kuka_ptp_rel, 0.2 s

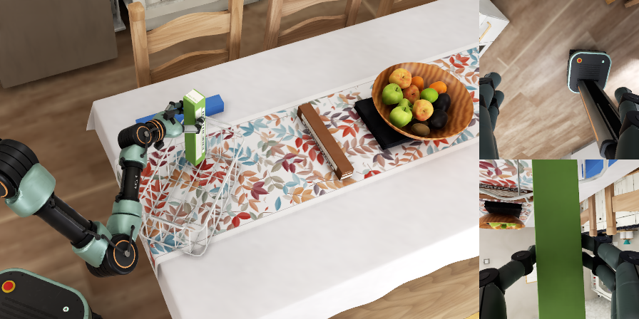R joints -8 41 118 -4 -53 -40, 572 -442 263, 86 -32 -40, 35 94 0, 39, tips 0 -28 145, 12 28 146, -12 28 146. L joints 13 122 139 -59 76 -49, 314 326 425, 0 0 -100, 0 -100 0, 126, tips 0 75 145, 12 -74 147, -12 -74 147. Torso joints 770. Camera -463 -894 1642, 56 16 -82, 35 -94 5

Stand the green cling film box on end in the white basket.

R: PTP_REL {A1 -0.56, A2 -2.36, A3 -2.02, A4 -1.86, A5 2.52, A6 -0.65}
R: GRIP(24.1)
L: PTP_REL {A1 0.03, A2 -0.05, A3 0.01, A4 -0.02, A5 0.04, A6 0.03}
